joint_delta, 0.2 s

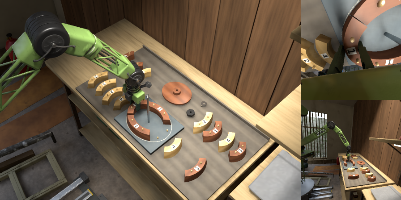R joints -10 51 94 0 35 -12, 913 152 58, 0 0 -100, 37 -93 0, 36. Torso joints 706. Base. Camera 651 -874 1372, 20 61 -77, 94 -34 -2

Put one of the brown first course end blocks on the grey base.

R500503501500496500485 B500500500
